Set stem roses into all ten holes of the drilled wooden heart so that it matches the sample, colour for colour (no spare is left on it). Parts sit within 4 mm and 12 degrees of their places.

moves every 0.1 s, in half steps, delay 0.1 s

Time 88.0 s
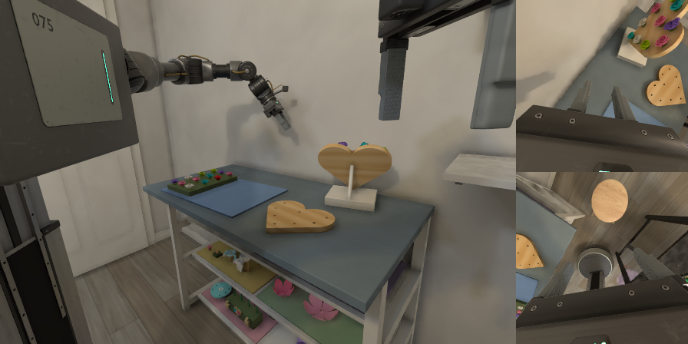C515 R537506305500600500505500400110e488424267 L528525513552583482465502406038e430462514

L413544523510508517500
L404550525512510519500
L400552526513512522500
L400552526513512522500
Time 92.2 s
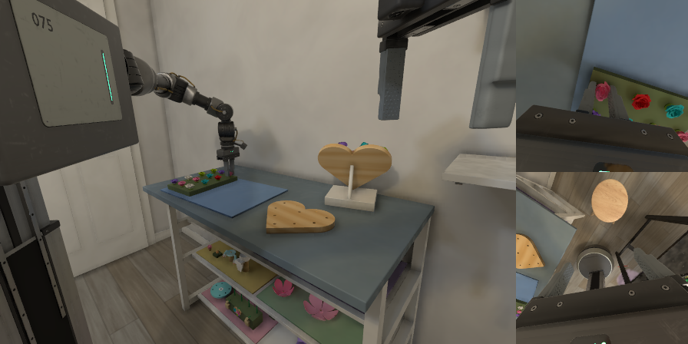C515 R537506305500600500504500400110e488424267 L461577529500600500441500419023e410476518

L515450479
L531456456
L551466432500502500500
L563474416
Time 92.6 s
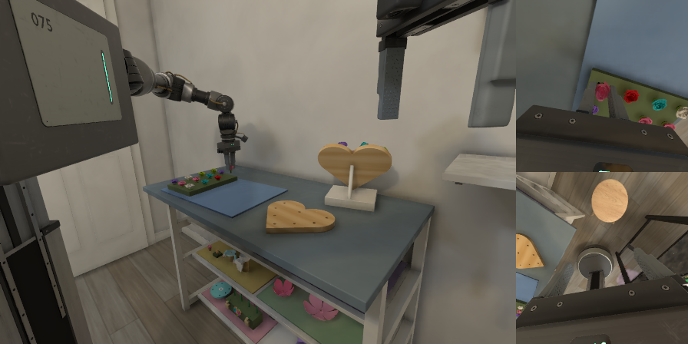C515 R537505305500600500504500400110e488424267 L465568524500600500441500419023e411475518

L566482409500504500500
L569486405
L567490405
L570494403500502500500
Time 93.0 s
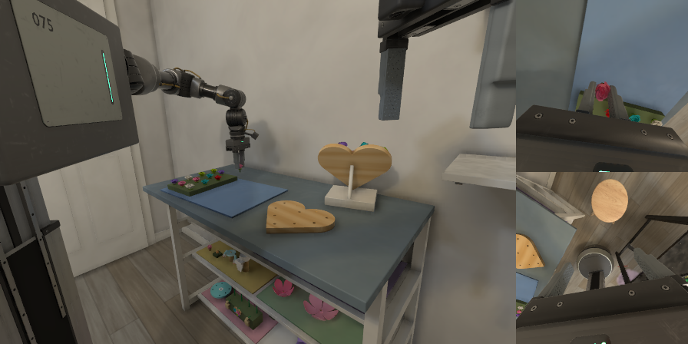C515 R537506305500600500504500400110e488424267 L479564506500600501440501420023e426471515

L569494405500504500500
L570496403
L570496403498502500500
L567498405498502500500
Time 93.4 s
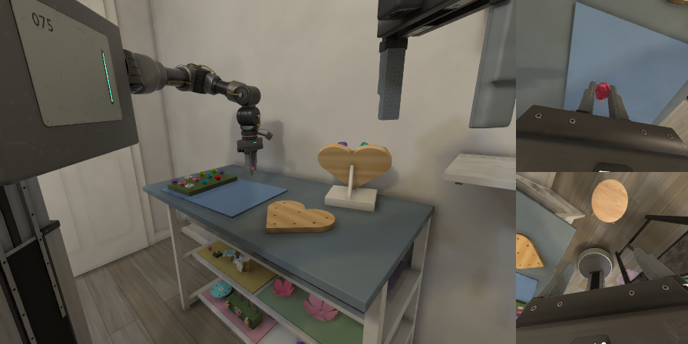C515 R537506305500600500505500400110e488424267 L493563487500600501438501421023e445470509

L569498407498504500500e595484446
L569498407e594482440
L571498406500502500500e594486432
L567500405500502500500
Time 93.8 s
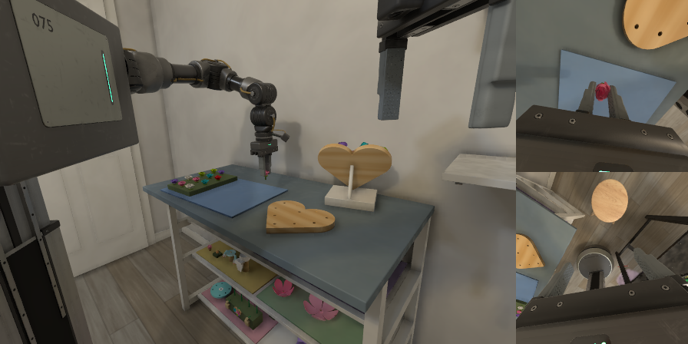C515 R537505305500600500504500400110e488424267 L506563468500600500437500423023e464467497

L570502403500504500500
L567502405
L569502405
L567504407500502498500
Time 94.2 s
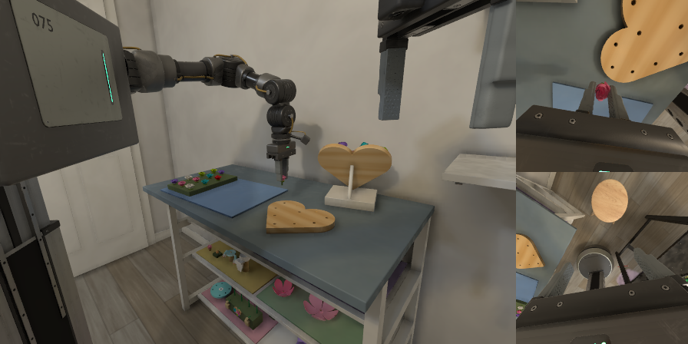C515 R537506305500600500504500400110e488424267 L520563449499600500435500424023e480468481

L569504407500504498500e563504406
L569506405e560506403
L569508405498502500500e553512397
L566512409498502500500e545514393
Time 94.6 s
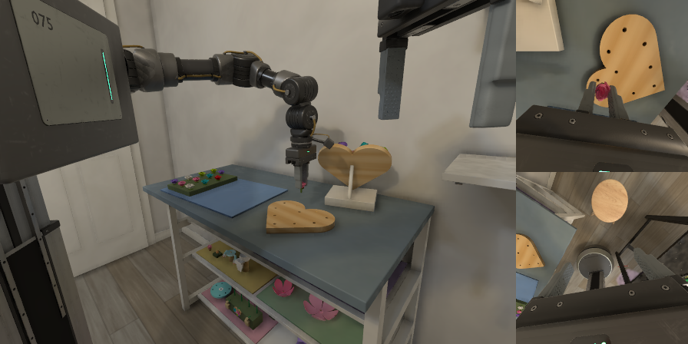C515 R537506305500600500505500400110e488423267 L534564430500600500434500425023e492470461

L557512421e535516401
L545512439
L529518462
L517522481
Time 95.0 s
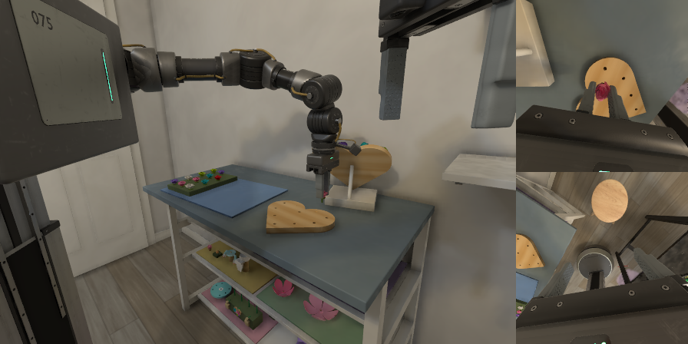C515 R537506305500600500505500400110e488423267 L545567415500600500433500425023e498474444

L507518496
L504510499
hold
hold
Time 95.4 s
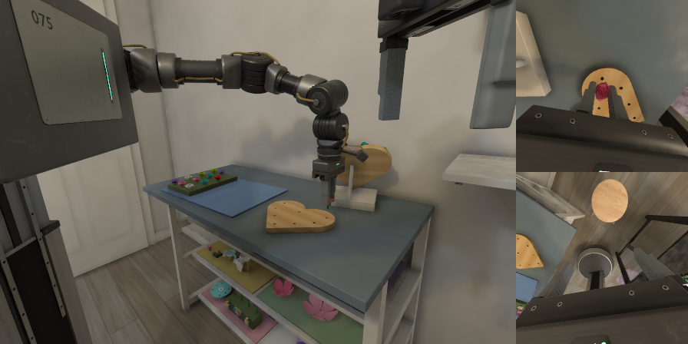C515 R537506305500600500505500400110e488423267 L547570413500600500433500425023e499476442

hold
L498514501
L498528501
L498536501
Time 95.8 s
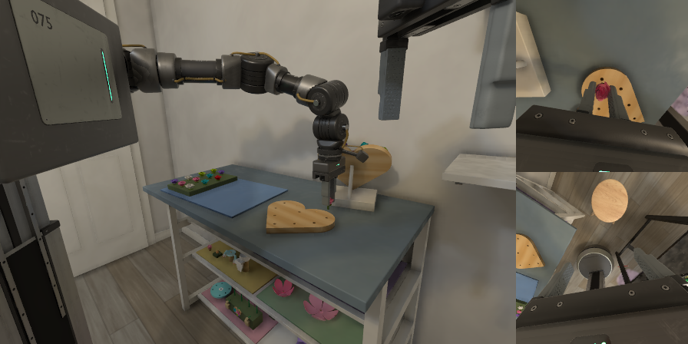C515 R537506305500600500504500400110e488423267 L547572413500600500433500425023e499478441

L500530500
L498530500
L498526500
L500518500
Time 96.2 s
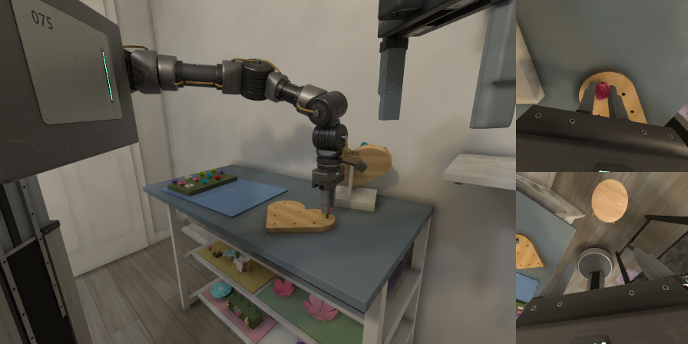C515 R537506305500600500504500400110e488423267 L547578413500600500433500425023e498482440

L500512502
hold
hold
L500500500
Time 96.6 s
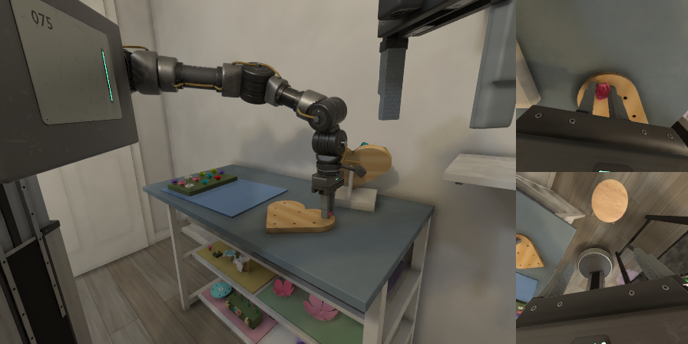C515 R537506305500600500505500400110e488423267 L547581414500600500433500425023e498483440

hold
hold
hold
L500500500500500500515
L500498500
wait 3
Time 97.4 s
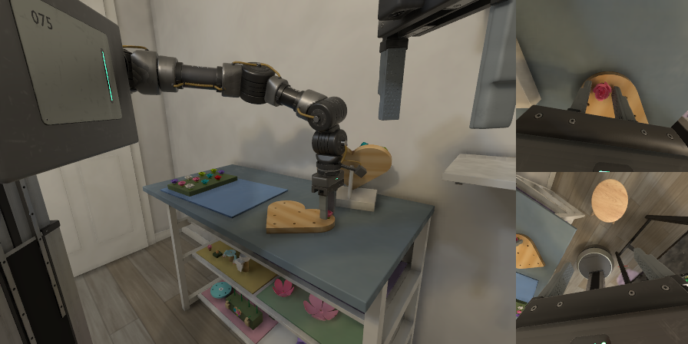C515 R537506305500600500504500400110e488423267 L547580414500600500433500425038e498483440

hold
L500498500
L500494500
L500484500
L500470500
L489462510
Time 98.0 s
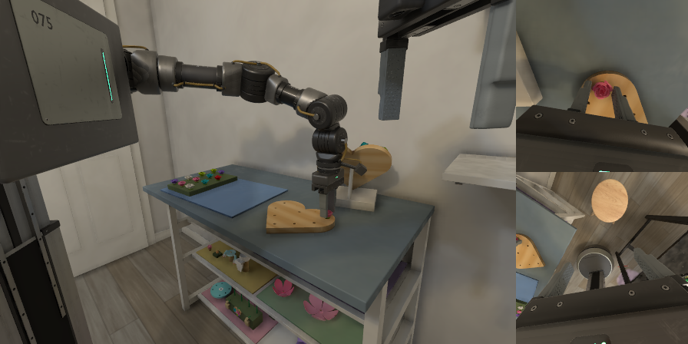C515 R537506305500600500504500400110e488423267 L547577414500600500433500425038e498481441

L471462526
L449466550
L430474570500498500500
L419480584
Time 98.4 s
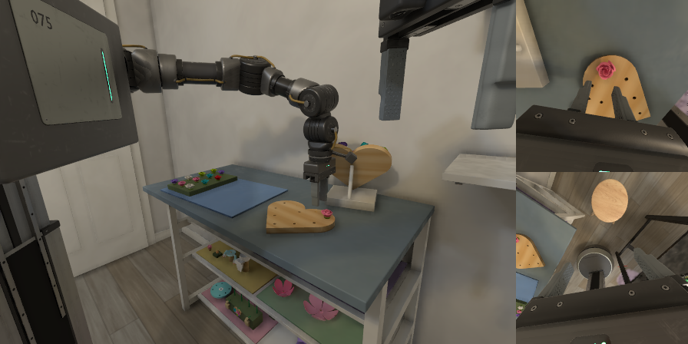C515 R537506305500600500504500400110e488423267 L538571422501600500434500425038e494475456

L414486589
L414488587500498502500
L415490585
L415492585500496500500e429484594
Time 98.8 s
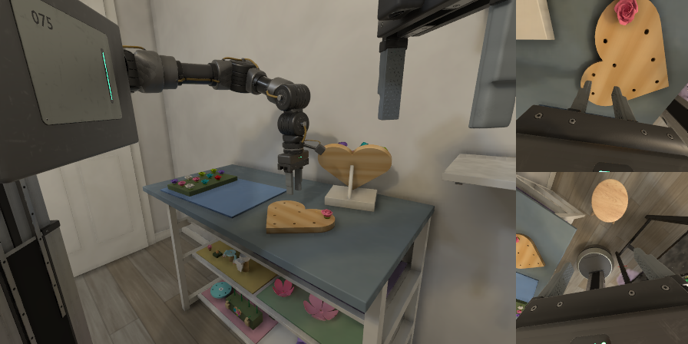C515 R537506305500600500505500400110e488423267 L521568440501600500435500424038e482473479

L414494587
L414494589
L414494587501498502500
L414496587
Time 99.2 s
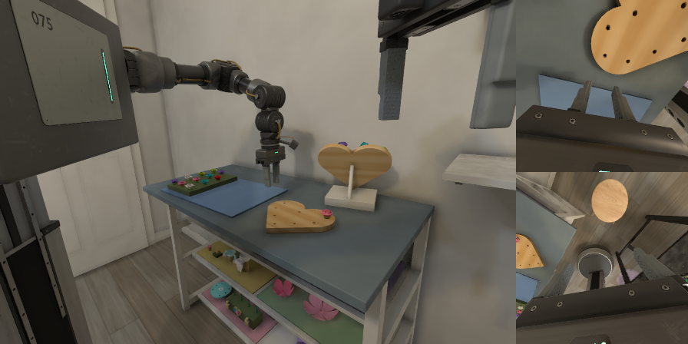C515 R537506305500600500504500400110e488423267 L504567457501600500436501423038e466471496

L416498585500496502500
L416498587
L414498587
L414498587500498500500
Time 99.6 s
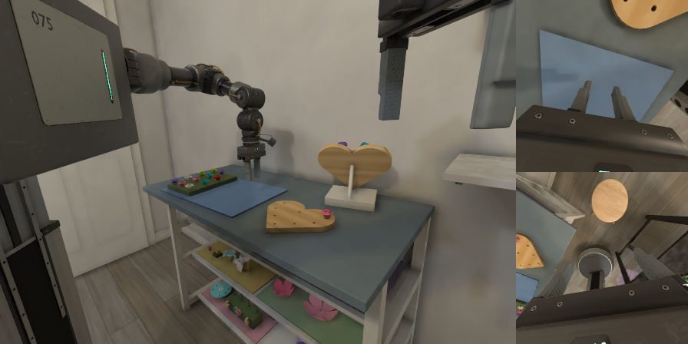C515 R537506305500600500504500400110e488423267 L487566474500600500437500422038e444472509

L414498587
L414498587502498500500
L415500585502498500500
L415502585
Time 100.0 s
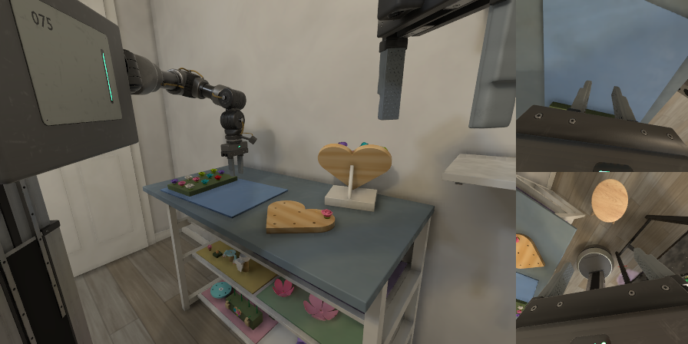C515 R537506305500600500504500400110e488423267 L470566491501600500438500421038e420474517

L414502587500496500500
L414502587e387522498
L416502585e394514496
L415504585500498500500e405500492
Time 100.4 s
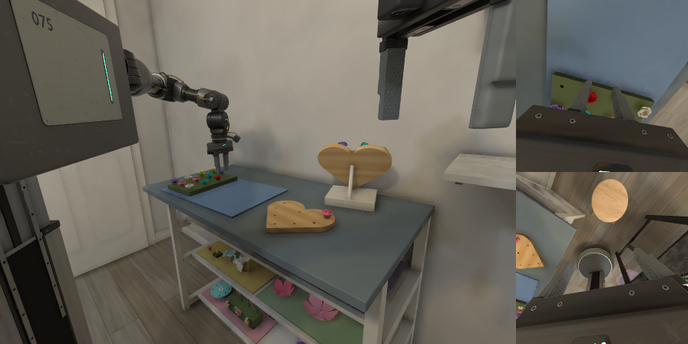C515 R537506305500600500504500400110e488424267 L452567509501600500440500420038e396478517

L414502587e418486489
L414502589502496500500e427478487
Re500496498 L416504587e442474486
L422508580e454478485
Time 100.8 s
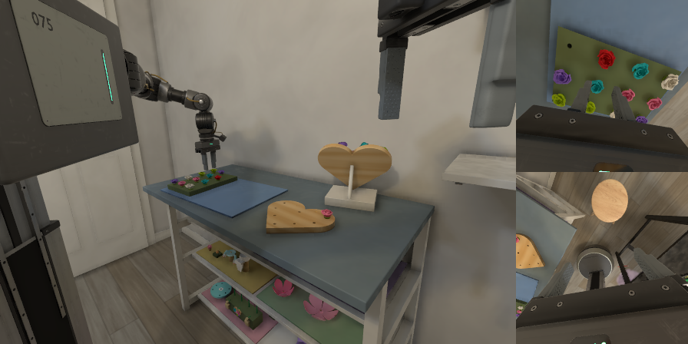C515 R537505305500600500505500400110e488423267 L435567526501600500441500419038e381474514

L433508569e466492488
L456510547
L480518522
L497520505
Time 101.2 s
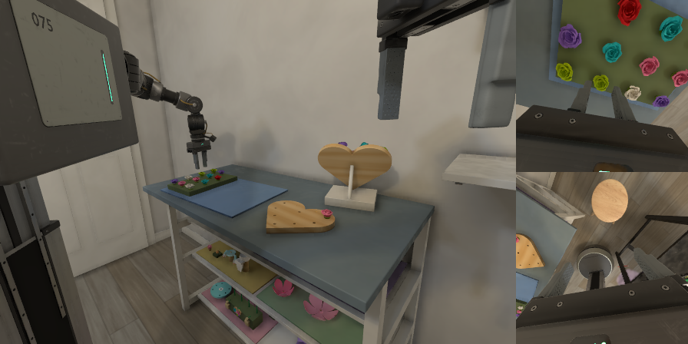C515 R537505305500600500504500400110e488423268 L425570536501600500441500419038e376472513

L502514499
L502506499
hold
hold
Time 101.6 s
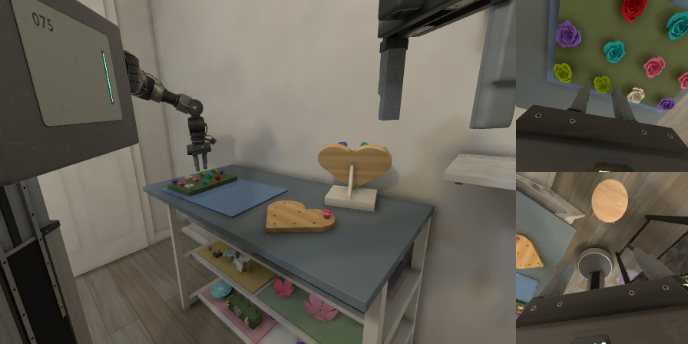C515 R537506305500600500504500400110e488423267 L426572536500600500441500419038e377473513

hold
L500512500
L502526500
L500532500
L500526500500500500485
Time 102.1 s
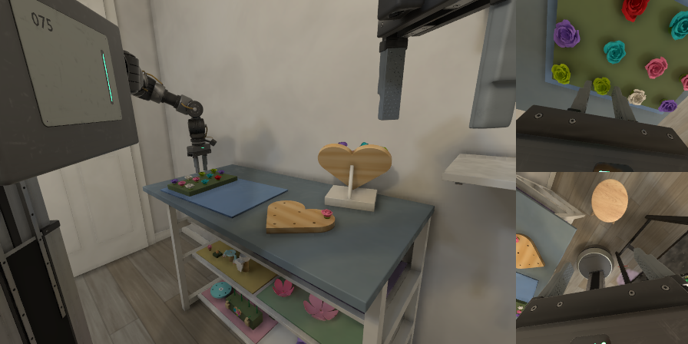C515 R537506305500600500505500400110e488423267 L426575536500600500441500419038e379473514

L500518500
L500510500
hold
hold
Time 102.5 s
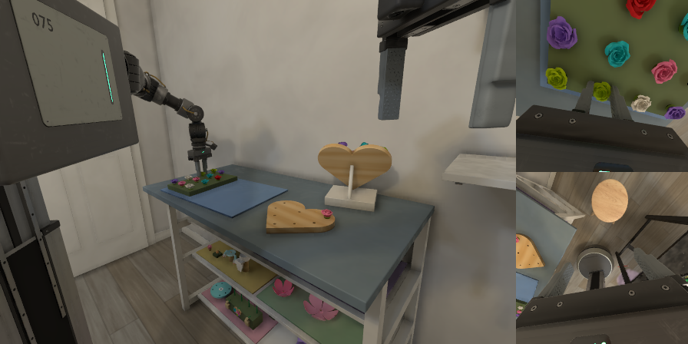C515 R537506305500600500505500400110e488423267 L426578536501600500441501419027e380474514

hold
hold
hold
hold
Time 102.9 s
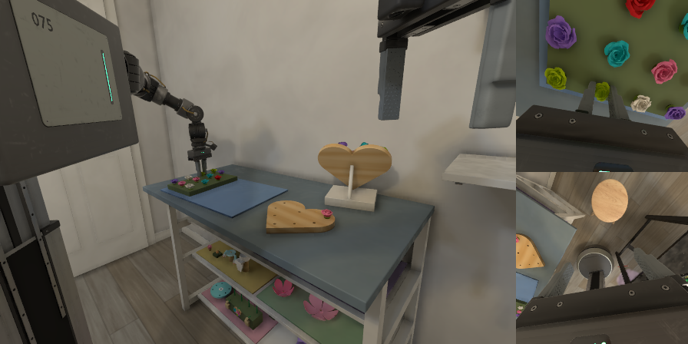C515 R537506305500600500504500400110e488423267 L426579536500600500441500419024e380474514

hold
L500496500
L500488498
L500470498
L503454497
L517450479
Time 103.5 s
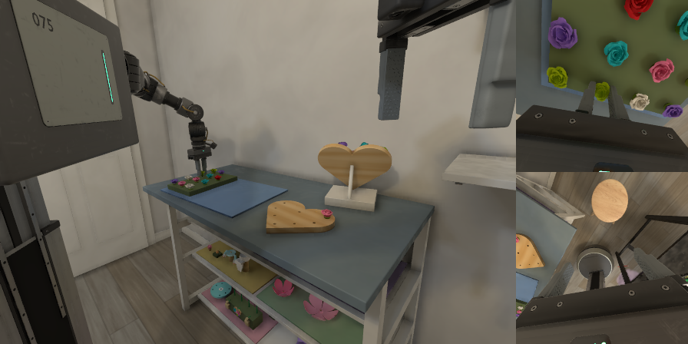C515 R537506305500600500505500400110e488423268 L426575536500600500441500419024e378473514

L535458457
L557470433500502502500e523508507
L568478419
L578482411500504500500
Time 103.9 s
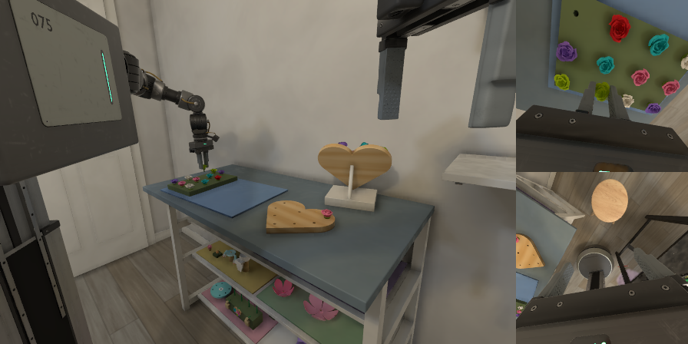C515 R537506305500600500504500400110e488424268 L434567527500600500441500419024e381473515

L577488409
L577490409
L577492407498502500500
L575494409
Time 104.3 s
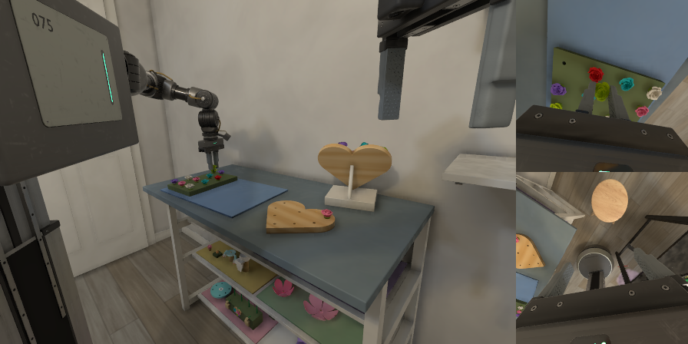C515 R537506305500600500504500400110e488423268 L449564509500600501440501420024e396474517

L575496409500504500500
L575498409
L577498409
L577498409498502500500e617506484
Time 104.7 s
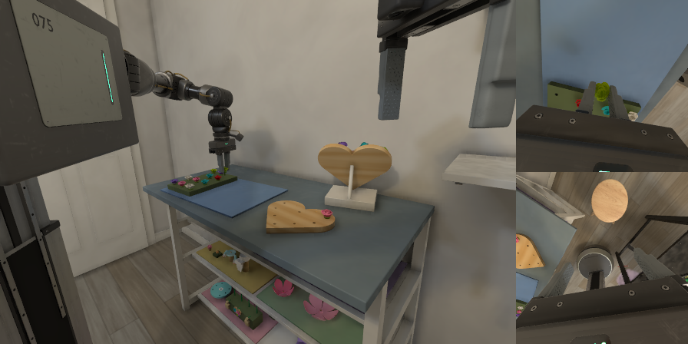C515 R537506305500600500505500400110e488423268 L464564490500600501438501421024e417476517

L577498409e621498475
L577498407498502500500e625488465
L575500409500504500500e627480456
Re500500500 L577500409e626470445
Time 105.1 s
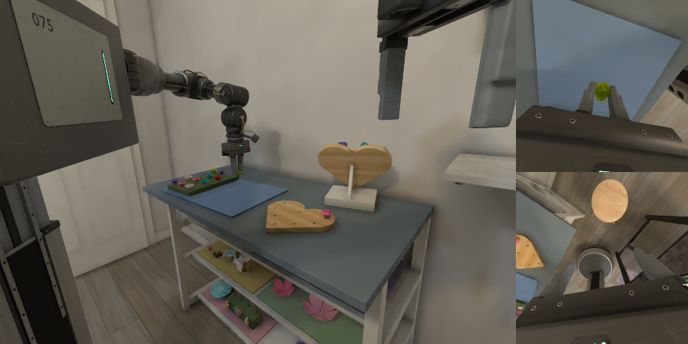C515 R537506305500600500505500400110e488423268 L480564472500600500437500422024e442475510

L577500409e620472435
L577500409500502500500
L574500410
L574502410498502500500
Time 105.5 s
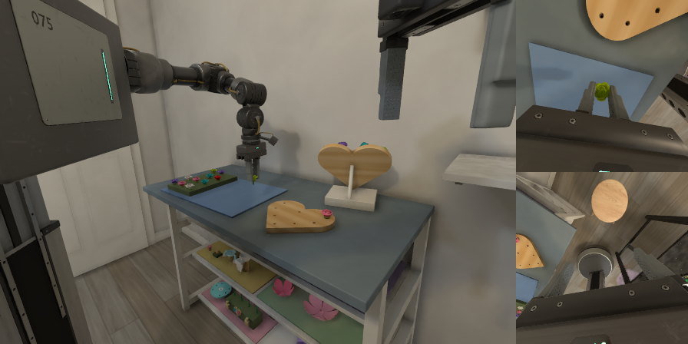C515 R537506305500600500504500400110e488423267 L495564454500600501436501423024e465471497

L575504409498502500500
L577504407500504500500
L577504409
L575504409500502500500e569496405
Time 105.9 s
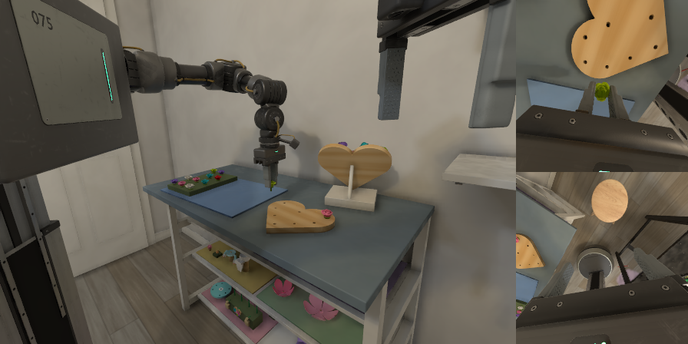C515 R537506305500600500505500400110e488423267 L511564436499600501434500425024e482473479

L575506409498502500500e562486400
L576506411e557484396
L574508412500502498500
L565512423500502498500
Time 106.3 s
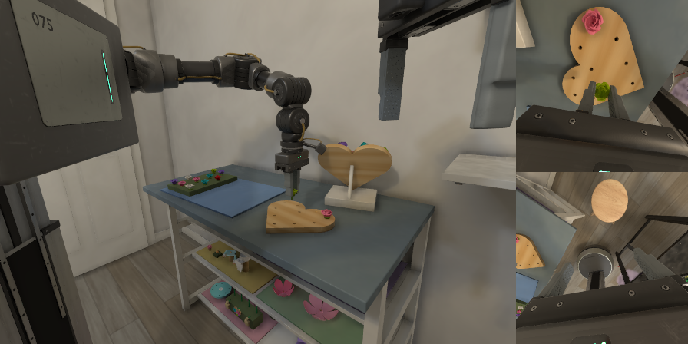C515 R537505305500600500504500400110e488423267 L526566418499600500434499425024e494471458

L549514438
L533518463
L519522482
L507518496
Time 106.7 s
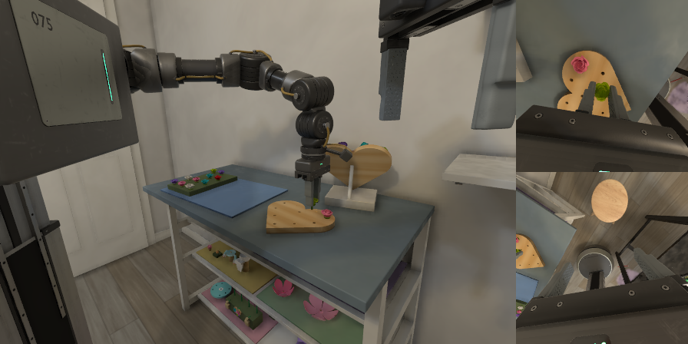C515 R537506305500600500504500400110e488423267 L535569407499600500433500426024e498475446

L504508499
hold
L500500500
hold
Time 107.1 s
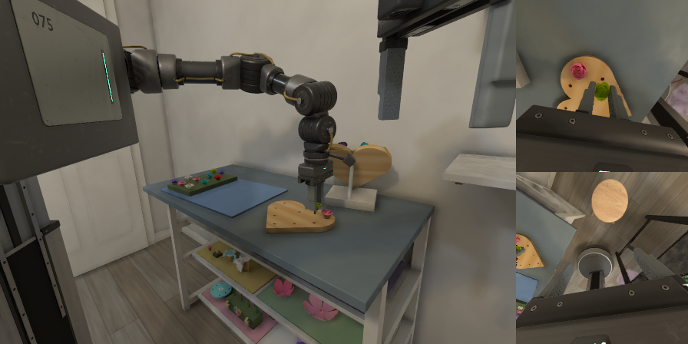C515 R537506305500600500505500400110e488423267 L536571406500600500433500426024e498475446

hold
hold
L498514501
L496528499
L496536499
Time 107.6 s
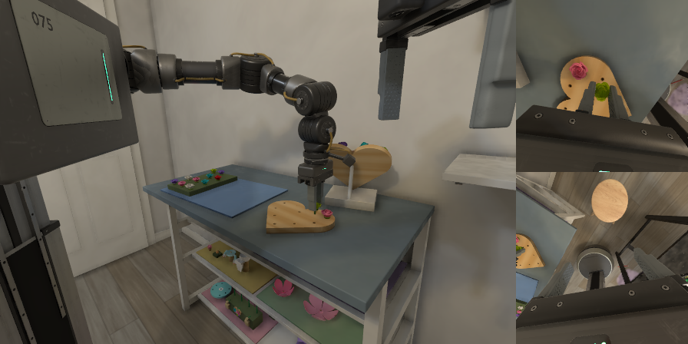C515 R537506305500600500504500400110e488423267 L536572407500600500433500426024e498477446

L500532500
L500528502
L500524500
L500518500
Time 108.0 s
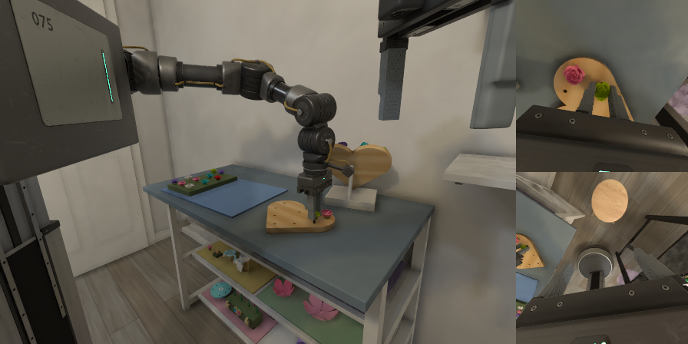C515 R537506305500600500504500400110e488423267 L535579407500600500433500426024e498481445

L500514500
hold
hold
hold
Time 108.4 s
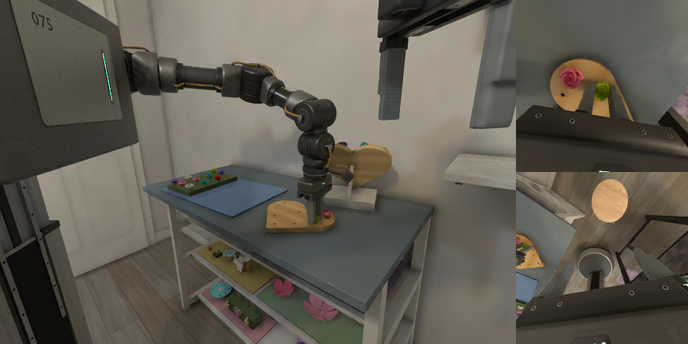C515 R537506305500600500504500400110e488423267 L535581407500600500433500426024e498483444

L500500500500500500515
hold
hold
hold
L500496500
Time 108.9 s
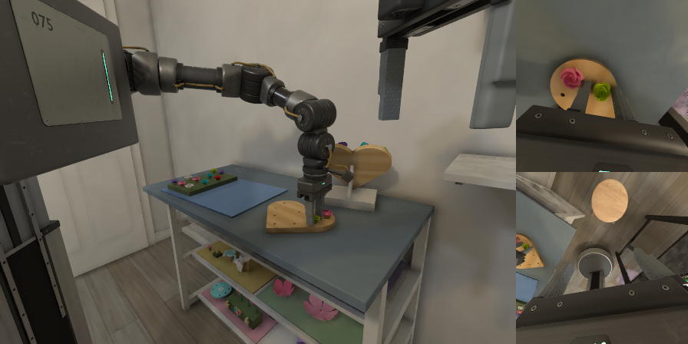C515 R537506305500600500504500400110e488423267 L536581407500600500433500426039e498483444

L500492500
L500484500
L498470500
L491462510
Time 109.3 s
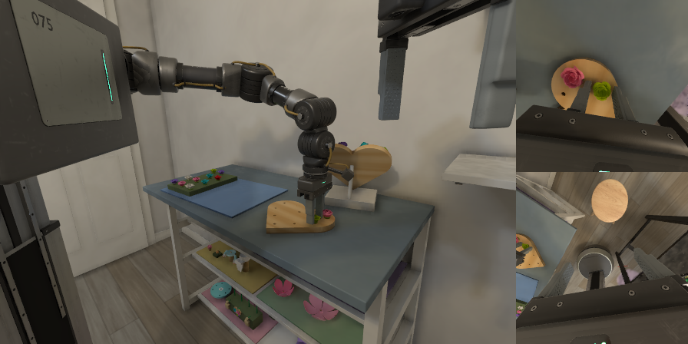C515 R537506305500600500504500400110e488423267 L536579407500600500433500426039e498481445

L480460532e490462543
L464466559500498500500
L448472584
L437480596
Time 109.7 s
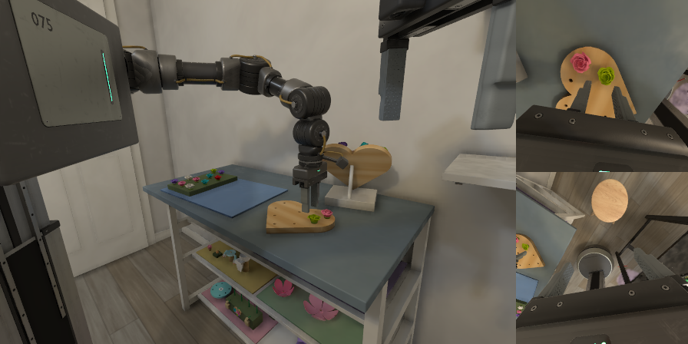C515 R537506305500600500504500400110e488423267 L531572414500600501433501425039e494474458

L435484602500498500500
L433488602500496502500
L434490600e437484594
L434492600500498500500
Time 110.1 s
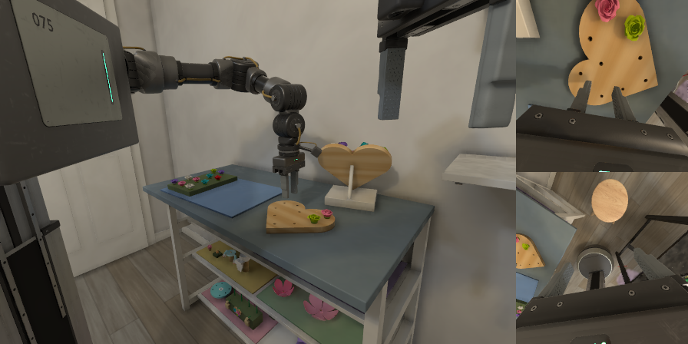C515 R537506305500600500505500400110e488423268 L517569434500600500435500424039e482472479

L435494602500498500500
L435496602500496502500
L435494604
L435496602500498500500
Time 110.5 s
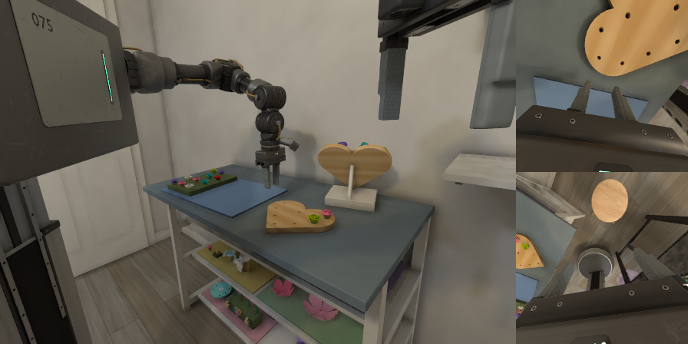C515 R537506305500600500504500400110e488423268 L504567455500600500436500423039e466471496

L434496600502498500500
L434498600502496500500e402496561
L436498600e399500555
L435498602500498500500e395504547
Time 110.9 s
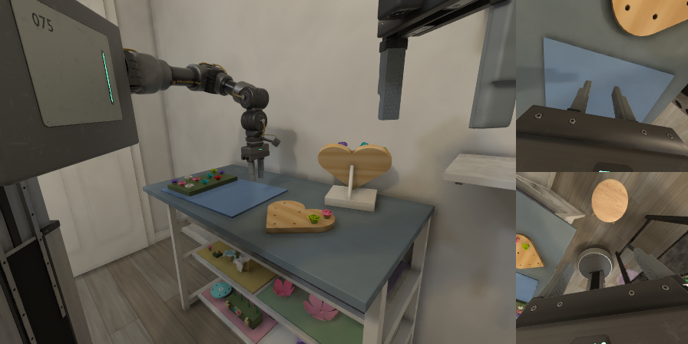C515 R537506305500600500504500400110e488423268 L491567475500600500438500422039e445471509

L435500602500498500500e394508541
L435500602500496500500e396508533
L433500602
L434500600
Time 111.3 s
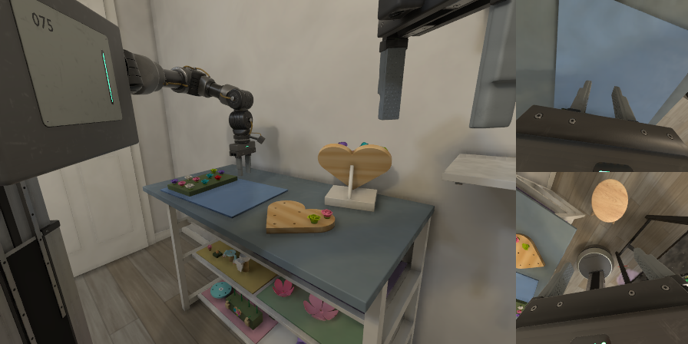C515 R537506305500600500505500400110e488423268 L478567495500600500439500421039e424473516

L436500600502498500500
L435502602502496500500
L436504600
L436504600500496500500
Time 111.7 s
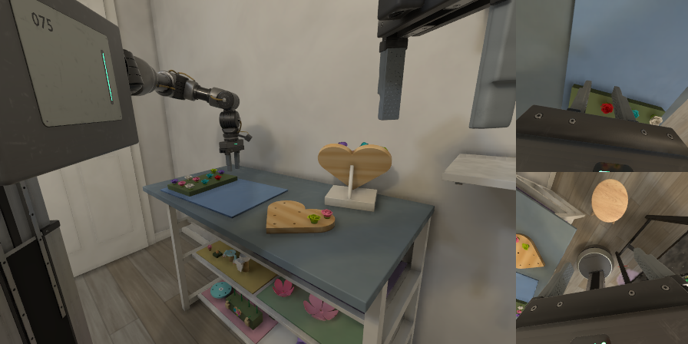C515 R537506305500600500504500400110e488423267 L465567515500600500440500420039e407476518

L436506600
L439506593
L449508578
L467512554
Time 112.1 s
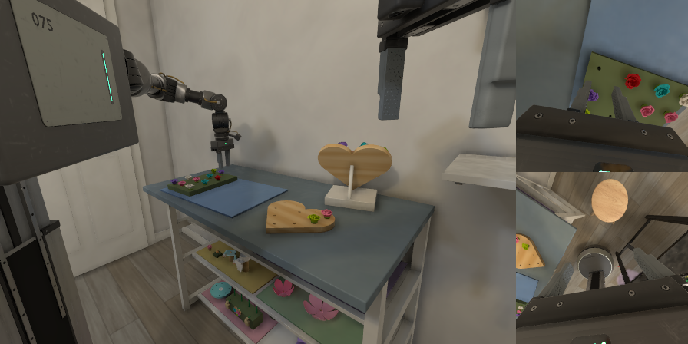C515 R537506305500600500504500400110e488423267 L452568535500600499441500419039e398477517

L487518528
L498518508
L504512499
L502506499
